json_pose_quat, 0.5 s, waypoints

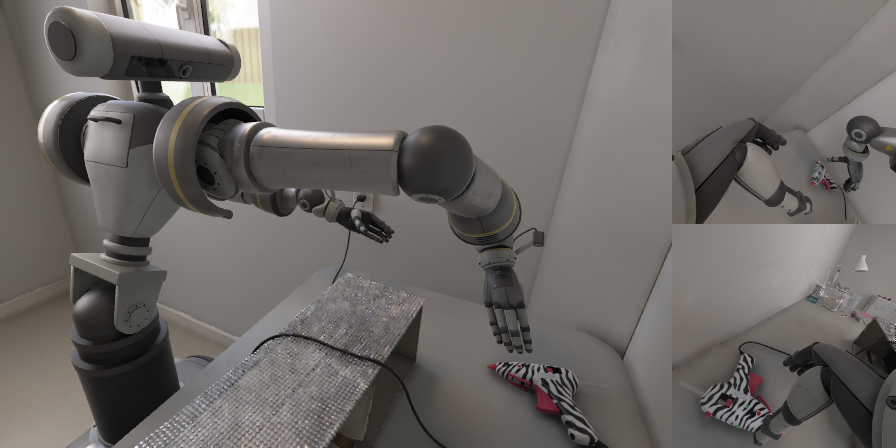R 349 -684 116, 3 -38 -93, -99 -11 2, 80, tips 12 -7 104, 18 86 105, 4 86 105, -10 87 102, -24 85 87. L 469 -354 194, -54 -82 -18, -83 48 27, 70, tips 13 2 104, 17 -80 107, 3 -81 105, -10 -81 102, -22 -79 90. Camera -242 -615 516, 82 43 -38, 47 -88 1
{"right": {"position": [0.349, -0.684, 0.116], "rotation": [0.135, 0.733, -0.652, 0.139], "gripper": 0.080, "thumb": [0.012, -0.007, 0.104], "index": [0.018, 0.086, 0.105], "middle": [0.004, 0.086, 0.105], "ring": [-0.010, 0.087, 0.102], "little": [-0.024, 0.085, 0.087]}, "left": {"position": [0.469, -0.354, 0.194], "rotation": [0.599, 0.456, -0.619, 0.223], "gripper": 0.070, "thumb": [0.013, 0.002, 0.104], "index": [0.017, -0.080, 0.107], "middle": [0.003, -0.081, 0.105], "ring": [-0.010, -0.081, 0.102], "little": [-0.022, -0.079, 0.090]}}

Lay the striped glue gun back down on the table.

{"right": {"position": [0.349, -0.682, 0.123], "rotation": [0.134, 0.733, -0.652, 0.138], "index": [0.018, 0.085, 0.105], "little": [-0.023, 0.085, 0.087]}, "left": {"position": [0.469, -0.355, 0.194], "rotation": [0.604, 0.458, -0.613, 0.223], "index": [0.018, -0.084, 0.105], "middle": [0.004, -0.082, 0.105], "little": [-0.023, -0.082, 0.089]}}
